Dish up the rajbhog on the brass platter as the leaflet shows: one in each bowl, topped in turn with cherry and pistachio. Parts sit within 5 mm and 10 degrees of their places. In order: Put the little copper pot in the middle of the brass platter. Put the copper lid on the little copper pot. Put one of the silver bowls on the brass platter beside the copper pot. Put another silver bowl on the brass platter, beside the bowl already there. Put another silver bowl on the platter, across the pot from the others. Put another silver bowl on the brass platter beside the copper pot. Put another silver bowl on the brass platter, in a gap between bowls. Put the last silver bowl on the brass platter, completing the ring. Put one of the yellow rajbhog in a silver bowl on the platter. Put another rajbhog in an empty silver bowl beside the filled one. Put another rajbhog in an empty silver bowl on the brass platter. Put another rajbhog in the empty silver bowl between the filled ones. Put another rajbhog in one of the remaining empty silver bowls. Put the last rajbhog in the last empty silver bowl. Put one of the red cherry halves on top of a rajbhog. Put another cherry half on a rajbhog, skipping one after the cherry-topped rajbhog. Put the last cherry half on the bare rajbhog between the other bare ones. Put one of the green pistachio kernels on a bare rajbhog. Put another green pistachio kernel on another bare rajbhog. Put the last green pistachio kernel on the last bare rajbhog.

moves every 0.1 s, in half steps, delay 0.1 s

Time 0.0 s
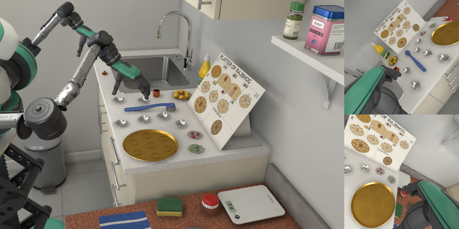C530 R469644533499600500600501500096t515488623i521606624m504606625r487607622l472604602e417631459 L416644625500600500400500501096t515512623i521394624m504394625r487393622l472396602e334652652

hold
B502505506
B506516521
B510529538
B513537548
B513537547
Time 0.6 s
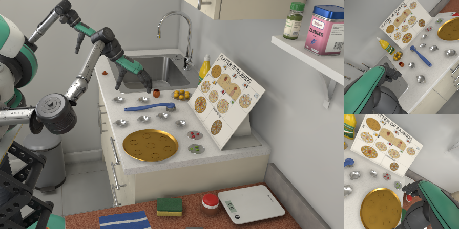C530 R471643554499600501600501509096t515488623i521606624m504606625r487607622l472604602e426631477 L410644642500600500400500492096t515512623i521394624m504394625r487393622l472396602e326652661

B510528536
hold
hold
hold
hold
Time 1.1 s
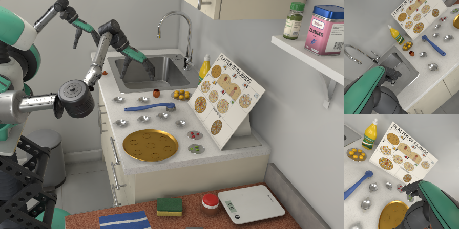C530 R471643569499600500599500515096t515488623i521606624m504606625r487607622l472604602e431631490 L405643653501600500401501486096t515512623i521394624m504394625r487393622l472396602e319652667

hold
hold
L499500502
hold
hold
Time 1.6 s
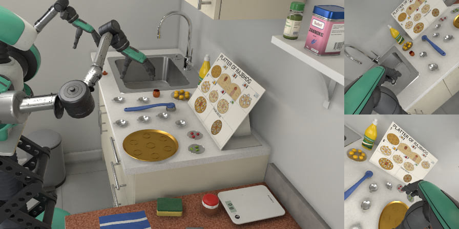C530 R472644571499600500599501515096t515488623i521606624m504606625r487607622l472604602e432631490 L405644655500600500401500486096t515512623i521394624m504394625r487393622l472396602e319652667

hold
hold
hold
Li501500500r500511501l500502501
Li502500500m501500500r500542494l502524507
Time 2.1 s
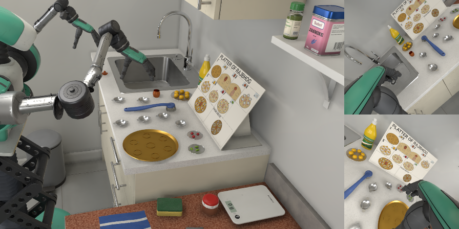C530 R472644571499600500599501515096t515488623i521606624m504606625r487607622l472604602e432631490 L405644654500600500401500486096t515512623i521394624m504394625r488396622l472396603e319652667

Li502500500m502500500r502563467l506554496
Lr503549448l507560468
Lr502521458l505536455
Ll501510466
Ll500499485
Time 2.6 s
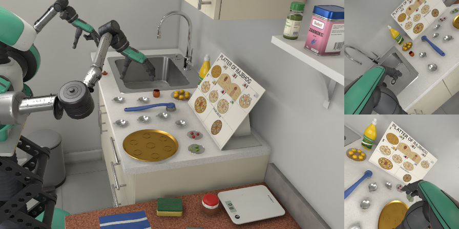C530 R472644571499600500599501515096t515488623i521606624m504606625r487607622l472604602e432631490 L405644654500600500401500486096t515512623i523394624m506394625r490461571l479462566e319652667

Li500502501r500499495
R496500487 L500510500500502500500t500494501i500509501m500506500r500499496l501499497
R490500465 L500528500500504500500t500489501i500514501m500512500
R486500446e496494438 L502556499500506500500t500488501i501512500m500512500l500500499
R484498438e493488433 L505580496500508500500t500487500i501510500m500512500
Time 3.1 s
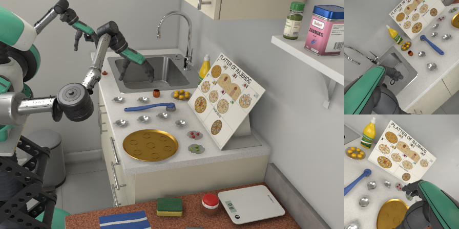C530 R470644565500600500599500515096t515488623i521606624m504606625r487607622l472604602e431631484 L405650654500600500401500488080t515502624i523408626m506405625r490460566l479461560e317655666

R480498433 L512600497500512500500t500488500i500504500m500512500
R478498427e485492427 L520608498500514500500t500494500i500504500m500505500
R478502419e477490417 L533608499500514500500t500496500i500504500m500504500
R476498411e473500414 L547602497500514500500t500491500i500505500m500504500r500500499l501500499e499512498
R473500404 L568586497501512498500t500498500i500501500m500502500r501500500l501500500e527498515
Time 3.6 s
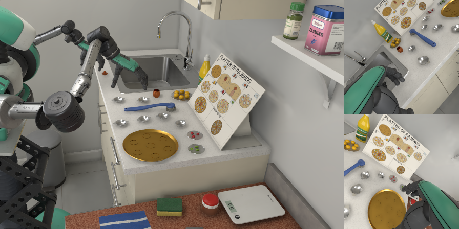C530 R465643545500600501599500515096t515488623i521606624m504606625r487607622l472604602e427630463 L412676653499600499400499499058t515489624i524417626m506416625r490460566l479461559e310660662

R472500400 L589566497501512498500t500493500i500504500m500504500r500500499
R473498395 L603542497502512499500t500503500i500499500m501500500r500500501
R470500392 L610520497502514499500i500499500
R470500390 L614504498501514498500m500498500
R470500392 L616498497499512498500
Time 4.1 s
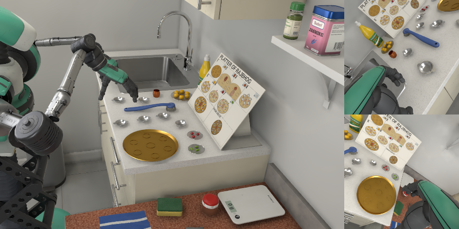C530 R457644519500600501599500515096t515488623i521606624m504606625r487607622l472604602e413634440 L437687652499600500401499511057t515489624i524417626m507417625r490460566l479461559e331647670

R471498396 L618496496499512498500
R473500402 L620496496501510498500
R475498409 L618496498501506498500
R477500417 L616496499
R480498425 L616496499e615450458
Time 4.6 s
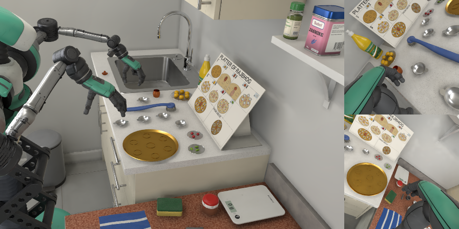C530 R451644494500600500599500515096t515488623i521606624m504606625r487607622l472604602e392637423 L467687651498600500402498519058t515489624i524417626m506417625r490460567l479461559e361629668

R482498432 L618500496e618462446
R482498439 L605506496e601484447
R483500442 L584516496e583506455
R488498460 L555518496
R494498481 L532516497
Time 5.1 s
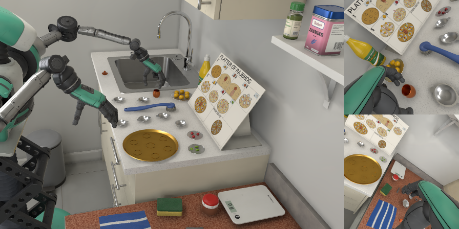C530 R446644479500600500599500515096t515488623i521606624m504606625r487607622l472604602e375637417 L490691650499600500402499519058t515489624i524417626m506417625r490460567l479461559e384626656

L516510499
R500500500 L506504500501500498500
hold
hold
hold
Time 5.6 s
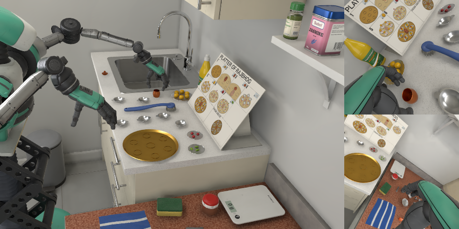C530 R446644478500600500599500515096t515488623i521606624m504606625r487607622l472604602e374637417 L492692650500600500402500519058t515489624i524417626m506417625r490460567l479461559e386627655

hold
hold
L501498502
hold
L500498500
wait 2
L499520496t500496500i500503500m500503500
L498538494t500495500i500505500m500505500e507502496
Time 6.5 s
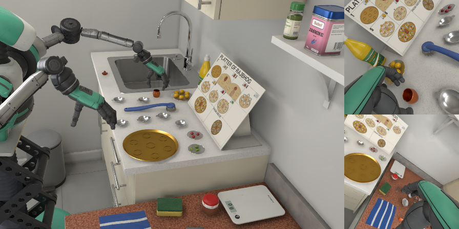C530 R446644478500600500599500515096t515488623i521606624m504606625r487607622l472604602e374637417 L492692650500600500402500518058t515489624i524417626m506417625r490460567l479461559e386627655

L498540494t500495500m500505500e509504495
L499524498t500496500i500505500m500505500e503502497
L498514501t500496500i500505500m500505500
Lt500496500i500506500m500505500
R498500501 Lt500496500i500506500m500505500
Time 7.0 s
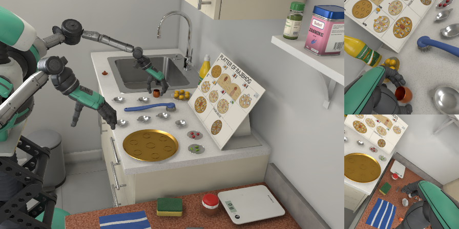C530 R446643478500600500599500515096t515488623i521606624m504606625r487607622l472604602e374637417 L492699649500600500402500518042t515482624i524425626m506425625r490460567l479461559e387628655

Lt500496500i500506500m500505500
Lt500496500i500506500m500505500
L500498500t500496500i500506500m500505500
L500492500t500498499i500502499m500501499r500500499
L498484501t500493499i499502499m500502499r500500497l500499498
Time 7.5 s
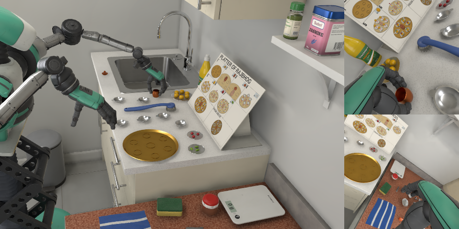C530 R446644478500600500599500515096t515488623i521606624m504606625r487607622l472604602e374637417 L492699649500600500402500518033t515479625i524432626m506431626r490460567l479461559e387628655

L498468499l500500497
L493452496i499503499m500503499r500500497
L478432490r500500497l500500498
L461420480r500500497l500499498
L441420471498502501500l500499498
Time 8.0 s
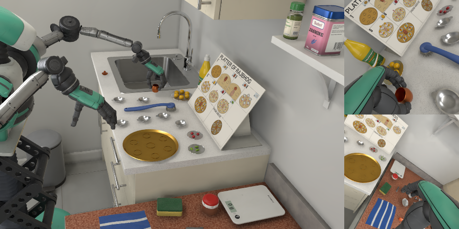C530 R446644478500600500599500515096t515488623i521606624m504606625r487607622l472604602e374637417 L490690649500600500402500518032t515478625i524432625m506430625r490460562l479461556e384623656

L427430463
L417444460i500503500r500499499l500499499
L417454460
L430468467
L448480474r499499499
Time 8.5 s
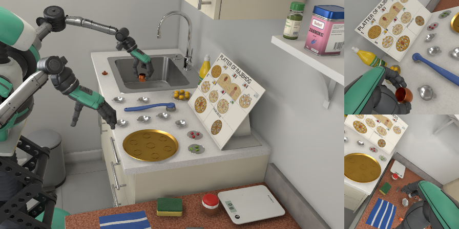C530 R446644478500600500599500515096t515488623i521606624m504606625r487607622l472604602e374637417 L472673640501600500402501519032t515478625i524432626m506431625r490459560l478459554e365615662

L473492485
L490498495
hold
hold
hold
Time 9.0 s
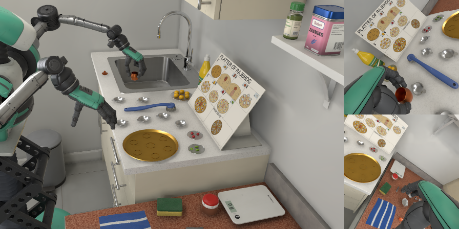C530 R446644478500600500599500515096t515488623i521606624m504606625r487607622l472604602e374637417 L465670637500600500402500519032t515478625i524432626m506431625r490459559l478459554e359615664

L498498501
L493498506500498500500
L490496515500496500500e486496502
L486494523500494500500e480494502
L480492531500492500500e475500505
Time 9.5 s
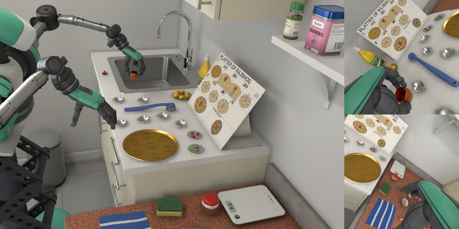C530 R446643478500600500599500515096t515488623i521606624m504606625r487607622l472604602e374637417 L463670639500600500402500517032t515478625i524432626m506431625r490459559l478459554e358615665

L475494535500490500500e469508509
L472494538500488500500e465508508
L468498539501488502500e463512509
L464498540501488502500e461516509
L463498538500486500500t501493498e459514508
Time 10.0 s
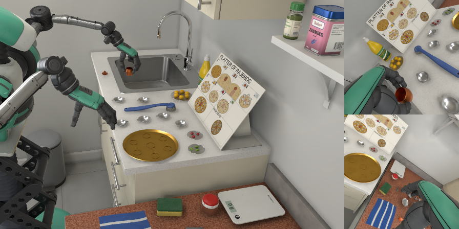C530 R446644478500600500599500515096t515488623i521606624m504606625r487607622l472604602e374637417 L456669648500600500400500508032t515478625i524432626m506431625r490459559l478459554e350617667

L462502532502486499500e459518508
L464506525502488501500e461522508
L466510518501490502500e469528507
L470514511501492502500e471528507
L471514500500492500500e472524504
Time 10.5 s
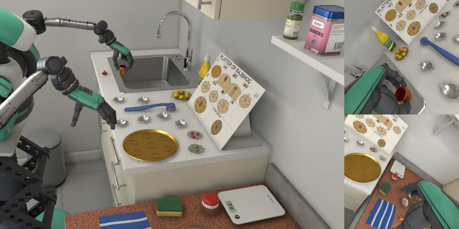C530 R446644478500600500599500515096t515488623i521606624m504606625r487607622l472604602e374637417 L447671656500600500400500496032t515478624i524432626m506430625r490459559l478459554e338624669

L473518487500494500500e476522503
L477522471e485542506
L486520458e503564510
L495516449501504502500e514570511
L501510446501508502500e523558506
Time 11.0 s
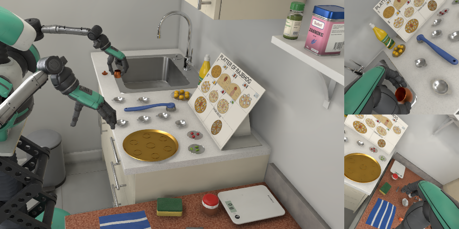C530 R446643478500600500599500515096t515488623i521606624m504606625r487607622l472604602e374637417 L442675650501600500400501493032t515478624i524432626m506430625r490459559l478459554e335633671

Re504502499 L504508443501510502500e528548504
L507500438500510500500e532538503
L509496431500512500500e540532501
L509494431500512500500e540524501
L508492435500512500500e537516499
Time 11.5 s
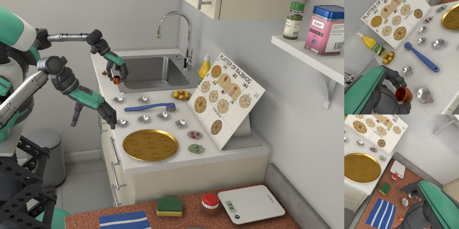C530 R446643478500600500599500515096t515488623i521606624m504606625r487607622l472604602e374637417 L443676635500600500400500502032t515478624i524432626m506430625r490459559l478459554e343644672

L507490438500514500500e539510497
L506488442500514500500e538504495
L503488447500512500500e532498497
L501488454500510500500e530496495
L503488460499508498500e522496498
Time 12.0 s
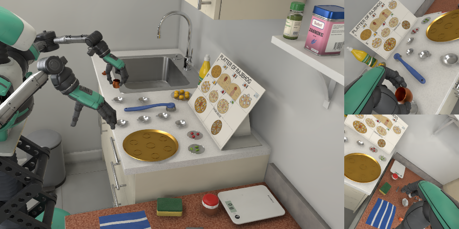C530 R446644478500600500599500515096t515488623i521606624m504606625r487607622l472604602e374637417 L444674620500600500401500513032t515478624i524432626m506430625r490459559l478459554e352646671

L502488466499508498500e522494496
L500492473498506501500t501494500i499504499e516492497
L498492480498504501500e508494500
L499496488500504500500e508492498
Le504498499
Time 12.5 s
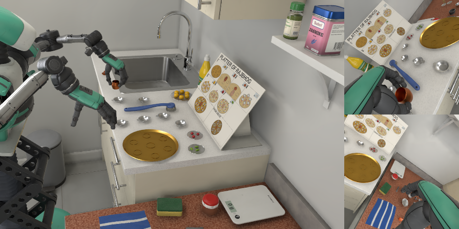C530 R446644478500600500599500515096t515488623i521606624m504606625r487607622l472604602e374637417 L444672612500600500402500518032t516478625i524432626m506431625r490459559l478459554e357645670

hold
L500500500
hold
hold
L508502485
L518508468
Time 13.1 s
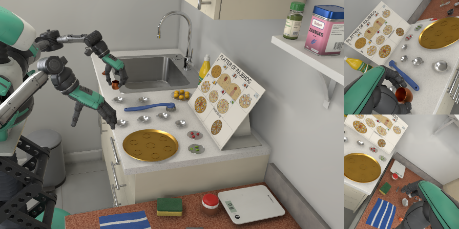C530 R446643478500600500599500515096t515488623i521606624m504606625r487607622l472604602e374637417 L445672611500600500402500519032t516478625i524432626m506431625r490459559l478459554e359645670

L534516444
L545520428
L552524414
L554524409
L556524406e590514444
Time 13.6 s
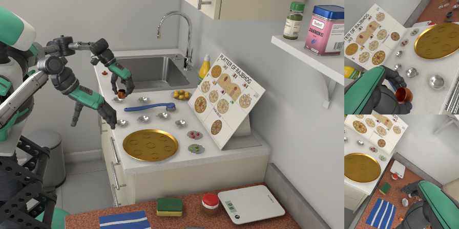C530 R446644478500600500599500515096t515488623i521606624m504606625r487607622l472604602e374637417 L456677593499600500402499519032t516479625i524432626m506431625r490459559l478459554e380650661

L556524408499498498500e586510437
L556524408e578510433
L556526406e572512426
L556524406t499493498i500503499e567508422
L556524406
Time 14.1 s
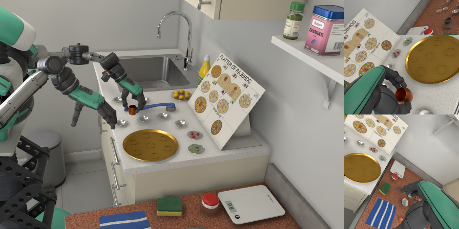C530 R446643478500600500599500515096t515488623i521606624m504606625r487607622l472604602e374637417 L469683571499600500402499519032t516479625i524432626m506431625r490459559l478459554e396652647

L556524408
L556526408
L555528411t501494499
L552530416
L543526433501500496500
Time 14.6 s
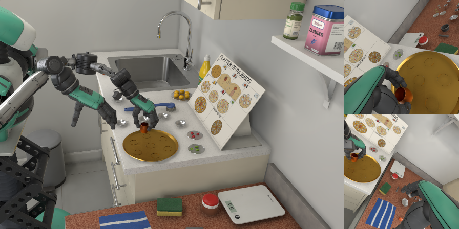C530 R446644478500600500599500515096t515488623i521606624m504606625r487607622l472604602e374637417 L485691546499600500402499519032t515478624i524432625m506430625r490459559l478459554e411655619

L531524451e515498445
L519518472
L510510485
L505504494
hold
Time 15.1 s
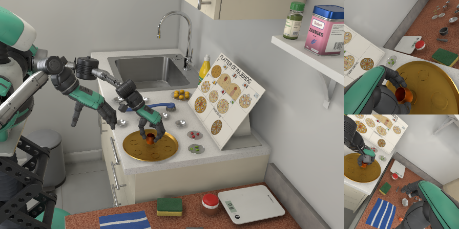C530 R446643478500600500599500515096t515488623i521606624m504606625r487607622l472604602e374637417 L490695538500600500402500519032t515478624i524432625m506430625r490459559l478459554e413655610

hold
L500498500
hold
L500502500
L498506501
L498512501
L498514501
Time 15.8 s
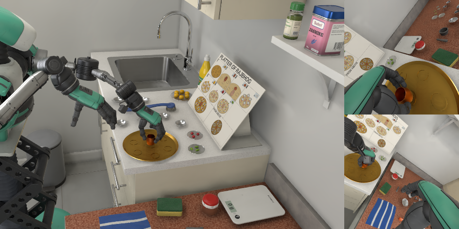C530 R446644478500600500599500515096t515488623i521606624m504606625r487607622l472604602e374637417 L490697538501600500402501519032t515478624i524432625m506430625r490459559l478459554e413655610

L500512500
L502506499
hold
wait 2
Lt501497500i500502500m500501500
L498500501t501500500i500501500m500501500
